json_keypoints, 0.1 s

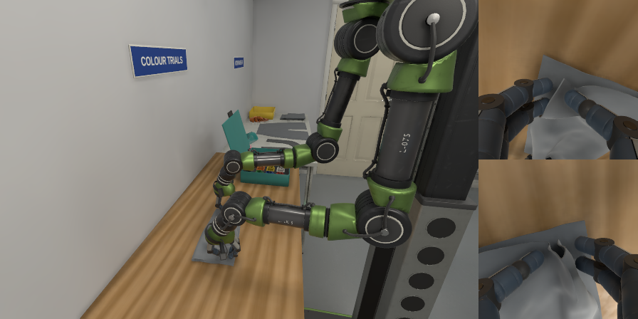R 494 -126 883, -26 1 -97, -96 7 26, 31, tips 0 -23 144, 12 25 146, -12 25 146. L 457 113 887, -7 -33 -94, 96 25 -16, 12, tips 0 15 145, 12 -14 146, -12 -13 146. Base. Camera 283 736 1494, 19 -90 -38, -98 -20 0
{"right": {"points": [525.7, -127.1, 999.0, 519.1, -128.3, 876.5, 469.9, -124.5, 889.8], "thumb": [0.0, -23.3, 144.4], "index": [11.5, 24.9, 146.3], "middle": [-11.5, 24.7, 146.3]}, "left": {"points": [464.9, 153.0, 1000.1, 472.2, 117.2, 884.7, 441.8, 109.2, 889.7], "thumb": [0.0, 15.2, 144.9], "index": [11.5, -14.1, 145.9], "middle": [-11.5, -13.3, 145.8]}, "base": [0.0, 0.0, 0.000]}

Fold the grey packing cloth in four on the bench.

{"right": {"points": [513.1, -126.6, 998.6, 523.2, -128.3, 874.9, 460.9, -123.5, 886.1], "thumb": [0.0, -32.3, 145.4], "index": [11.5, 29.2, 146.8], "middle": [-11.5, 28.6, 146.2]}, "left": {"points": [462.4, 153.7, 999.9, 474.6, 118.6, 884.1, 436.6, 108.6, 889.9], "thumb": [0.0, 18.2, 145.9], "index": [11.5, -17.1, 146.9], "middle": [-11.5, -17.3, 146.9]}, "base": [0.0, 0.1, 0.000]}
